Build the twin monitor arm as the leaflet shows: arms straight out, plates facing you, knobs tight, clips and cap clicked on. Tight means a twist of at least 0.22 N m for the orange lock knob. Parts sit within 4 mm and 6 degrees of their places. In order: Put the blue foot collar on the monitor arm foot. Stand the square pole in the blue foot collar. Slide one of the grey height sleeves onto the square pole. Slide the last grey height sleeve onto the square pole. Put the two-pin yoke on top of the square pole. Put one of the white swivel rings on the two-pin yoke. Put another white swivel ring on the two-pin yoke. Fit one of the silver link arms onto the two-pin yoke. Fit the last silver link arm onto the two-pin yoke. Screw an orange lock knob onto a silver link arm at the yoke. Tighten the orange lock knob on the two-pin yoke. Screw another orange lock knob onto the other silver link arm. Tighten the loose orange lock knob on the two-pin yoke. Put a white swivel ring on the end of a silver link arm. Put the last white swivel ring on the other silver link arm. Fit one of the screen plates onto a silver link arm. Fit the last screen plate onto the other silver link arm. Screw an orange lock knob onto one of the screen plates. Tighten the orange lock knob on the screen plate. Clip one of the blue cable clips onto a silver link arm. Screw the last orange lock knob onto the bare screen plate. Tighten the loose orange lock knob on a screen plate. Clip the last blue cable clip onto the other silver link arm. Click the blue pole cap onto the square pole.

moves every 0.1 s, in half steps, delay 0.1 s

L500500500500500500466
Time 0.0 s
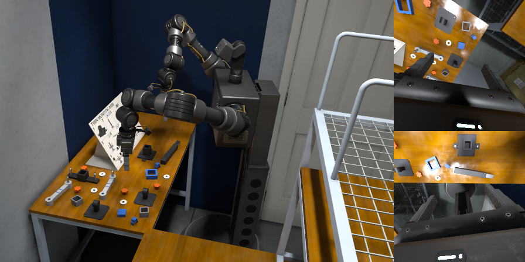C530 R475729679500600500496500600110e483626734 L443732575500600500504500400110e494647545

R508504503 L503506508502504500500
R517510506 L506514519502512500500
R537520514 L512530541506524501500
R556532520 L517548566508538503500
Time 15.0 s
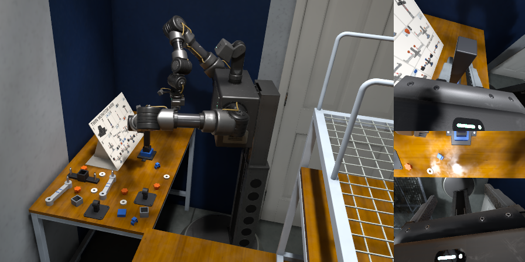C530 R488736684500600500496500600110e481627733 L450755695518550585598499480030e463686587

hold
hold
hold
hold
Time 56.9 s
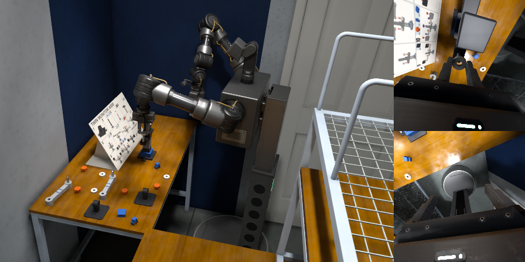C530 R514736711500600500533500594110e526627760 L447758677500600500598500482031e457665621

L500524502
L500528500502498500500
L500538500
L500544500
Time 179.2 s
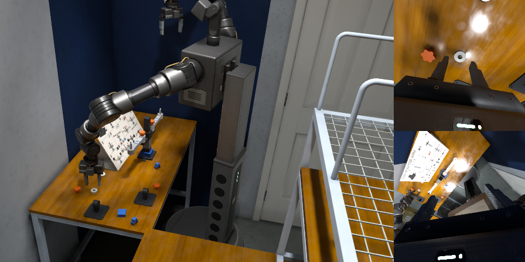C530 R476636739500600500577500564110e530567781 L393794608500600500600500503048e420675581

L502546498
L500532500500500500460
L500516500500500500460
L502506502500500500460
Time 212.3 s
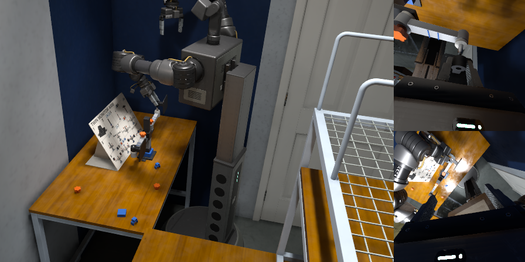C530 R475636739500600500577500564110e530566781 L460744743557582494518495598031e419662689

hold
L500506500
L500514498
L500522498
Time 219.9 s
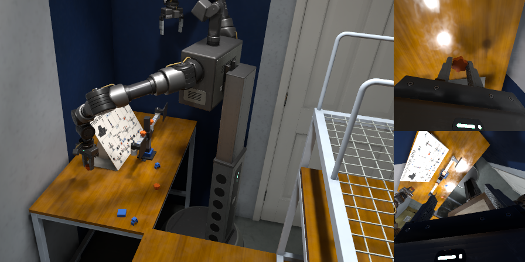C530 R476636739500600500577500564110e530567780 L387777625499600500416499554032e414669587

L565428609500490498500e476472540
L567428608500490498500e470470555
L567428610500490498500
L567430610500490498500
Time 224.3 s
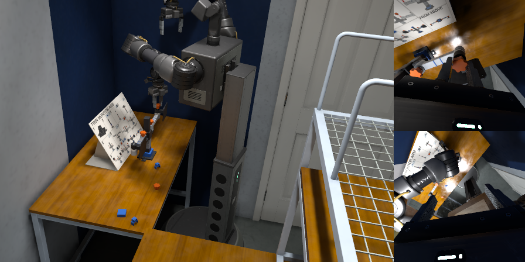C530 R476636739500600500577500564110e530567780 L459750744500600500579501562032e431646703

L500500500502616500500e498500498
L500498500502616500500e494504495
L500500500500616498500e500502500
L500500502500616498500e500504500
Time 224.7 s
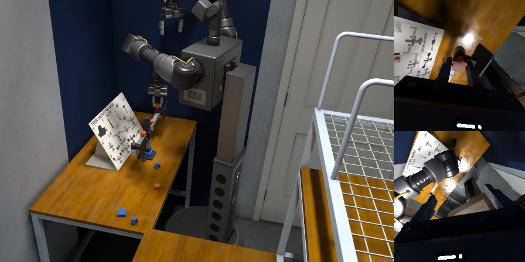C530 R476636739500600500577500564110e530567780 L459750744499600500599501489032e431646703

L500500500500618500500e500498500
L500500500500618500500e500498500
L500500500500616500500e498500498
L500498500500616500500
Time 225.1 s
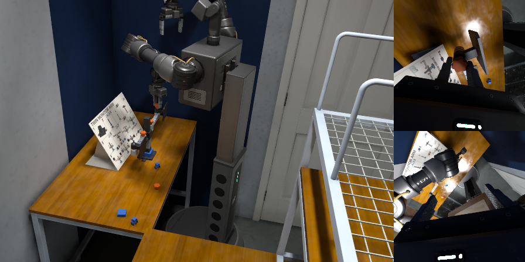C530 R476636739500600500577500564110e530567781 L459750744500600500563500422032e431646703

L500498500500614500500e500502500
L500500500500616500500
L500500500500616500500
L500500500500610500500
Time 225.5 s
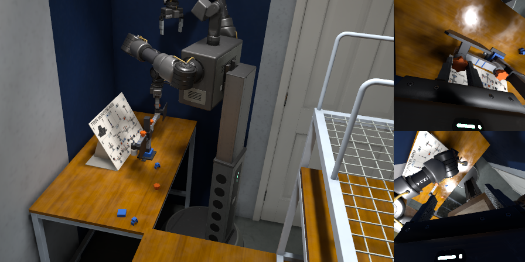C530 R476636739500600500577500564110e530567781 L459750745500600501491501400032e431645702

L500500500500572500500
L500500500500532500500
hold
hold
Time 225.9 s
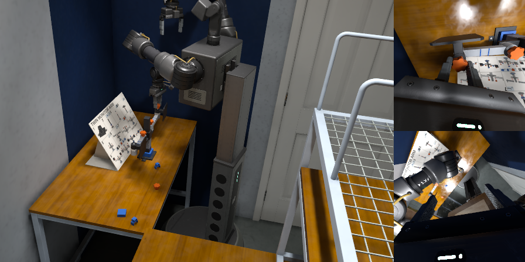C530 R476636739500600500577500564110e530567781 L459750745500600500451500413032e433642704

L500498500500500500512
hold
hold
L500500500
L500500500500494500500
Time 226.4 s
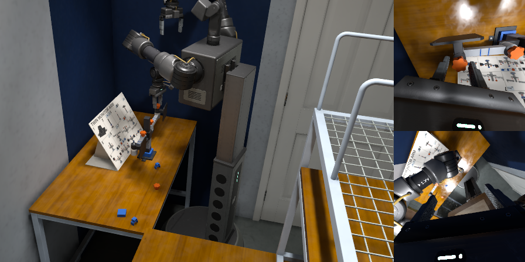C530 R476636739500600500577500564110e530567781 L459750745500600500451500413044e433641704

L500500500500458500500
L500500500500418500500
L500500500500392500500
L500500498498384500500
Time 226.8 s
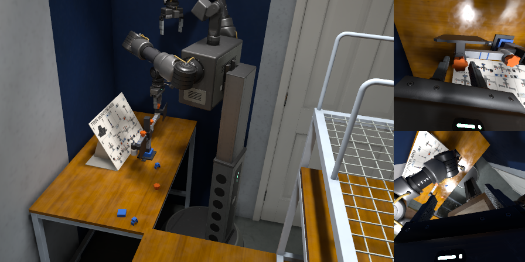C530 R476636739500600500577500564110e530567781 L459750745500600500474500403044e432643703

L500500500500382500500
L500502500500384500500
L500500500500386500500
L500500500500384500500
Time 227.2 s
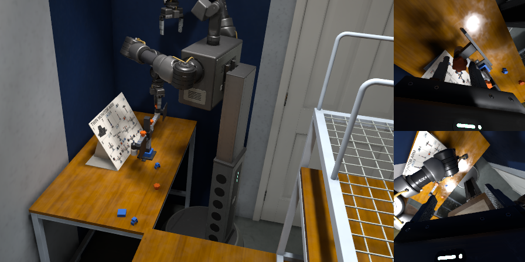C530 R476636739500600500577500564110e530567781 L459750745500600500550500413044e429650701

L502500498500384500500
L500500500500384500500
L500500500500384500500e495520493
L500500500500384500500e500502502
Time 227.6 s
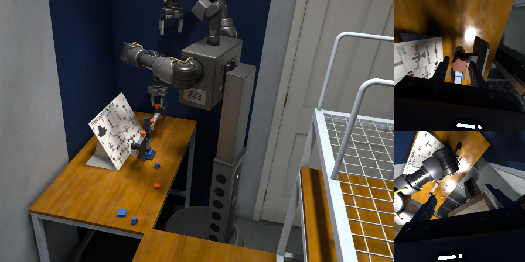C530 R476636739500600500577500564110e530567781 L459750745500600500596500472044e427656700

L500500500500384500500
L500498500500384500500e500496502
L502500500500386500500
L500500500500386500500e502494504
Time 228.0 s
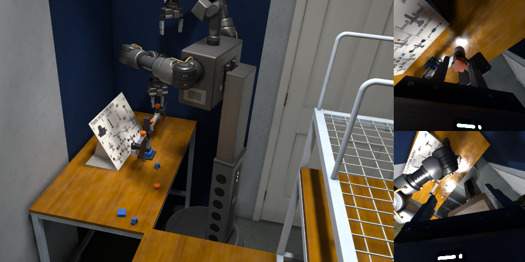C530 R476636739500600500577500564110e530567781 L459750745501600500588499548044e427657699

L500500500500384500500e502496504
L500500498500386500500
L502500498500384500500e500500500
L500500498500384500500
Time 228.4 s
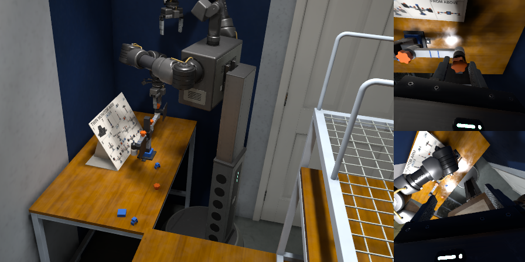C530 R476636739500600500577500564110e530567780 L459750745500600500530500595044e427657699

L500500500498384500500e504496504
L500500500498384500500e502500500
L500500500500384500500e500500500
L500500500500384500500e500494500
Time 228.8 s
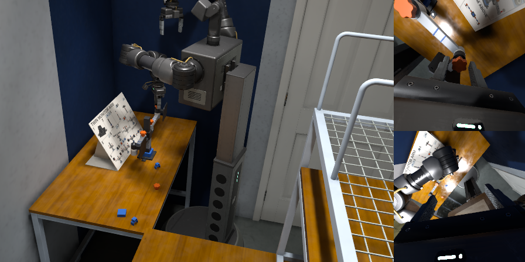C530 R476636739500600500577500564110e530567781 L459750744500600500455500589044e427657699

L500500500500384500500
L500498500500388500500e502494504
L500500500500406500500
L500500500500428500460e500502500
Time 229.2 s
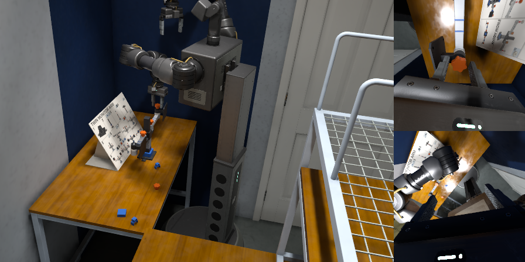C530 R476636739500600500577500564110e530567780 L459750745500600500405500533044e427657699

L500500500500458500460
L500500500500482500461
hold
L500500500500506500500
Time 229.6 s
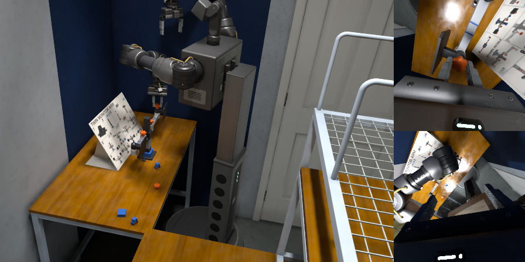C530 R476636739500600500577500564110e530567781 L459750745500600500400500499032e427657699

L500500498500542500500
L500500498500582500500
L500500500500608500500e505470509
L500500500500614500500
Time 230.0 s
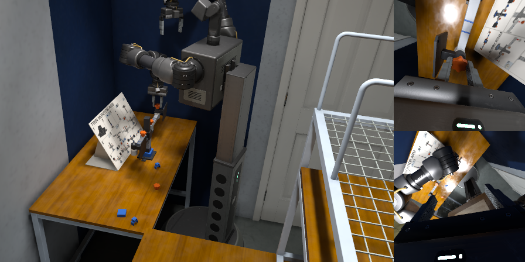C530 R476636739500600500577500564110e530567781 L459750745500600500403500524032e427656700

L500500500500614500500
L500500500500612500500e507470507
L500500500500614500500
L500500500500616500500
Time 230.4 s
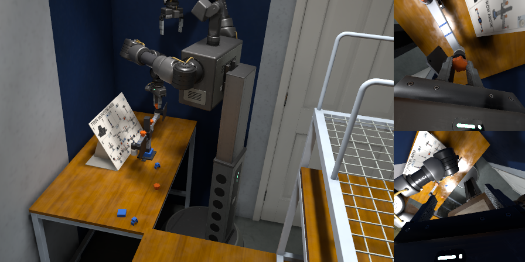C530 R476636739500600500577500564110e530567780 L459750745500600500446500584032e429650701

L500498500500614500500
L500500500500614500500e506488505
L500500500500614500500e496498498
L500500500500614500500e496500498
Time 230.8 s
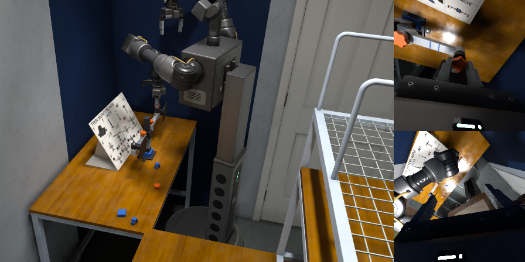C530 R476636739500600500577500564110e531567780 L459750745500600500519500598032e431646703

L500500500500614500500
L500500500500614500500e500498500
L500500500500614500500e496504498
L500500500500612500500e496506498
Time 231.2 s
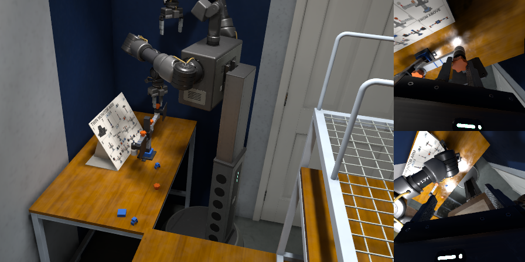C530 R476636739500600500577500564110e530567780 L459750744500600500582500557032e431645703

L500500500500612500500e500498500
L500500500500614500500e500502500
L500500500500616500500
L500500500500614498500e494504495
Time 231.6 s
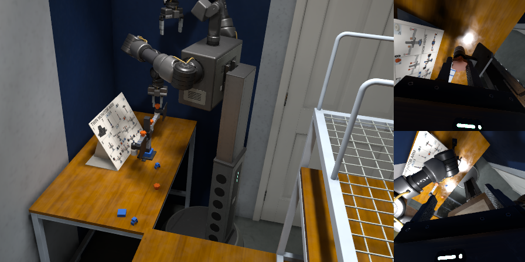C530 R476636739500600500577500564110e530567781 L459750744500600500599500486032e431646703

L500500500500614500500e500502500
L502500500500614500500e496508498
L500500500500614500500
L500500500500614498500e498500498
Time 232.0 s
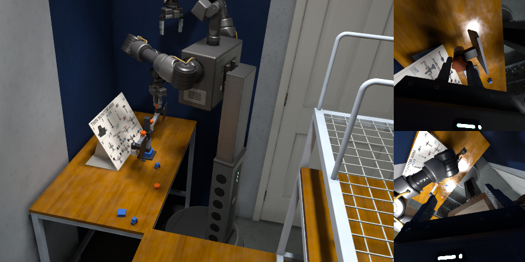C530 R476636739500600500577500564110e530567781 L459750744500600500561500421032e431646703

L500500500500614500500
L502500500500614500500
L500500500500614500500
L500500500500606500500
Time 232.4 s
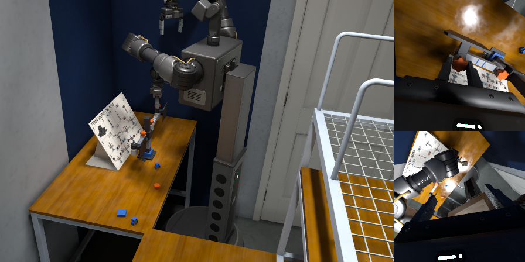C530 R476636739500600500577500564110e530567780 L459750745500600500500500400032e432644703

L500500500500572500500
hold
L500500500500508500500
hold
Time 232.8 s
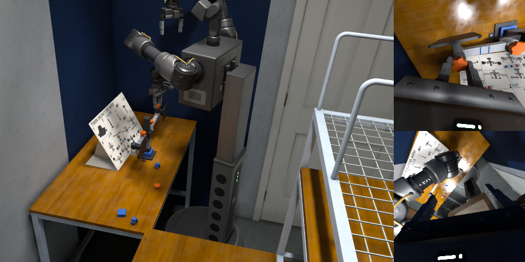C530 R476636739500600500577500564110e530567780 L459750745500600500443500418032e434640705

hold
L500500500500500500512
hold
hold
hold
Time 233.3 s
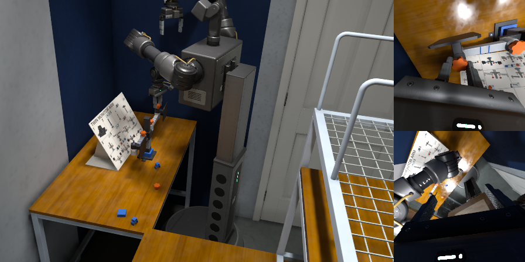C530 R476636739500600500577500564110e530567780 L459750745500600500443500418036e434640705

hold
hold
L500500500500476500500
L500500500500436500500
L500500500500402500500
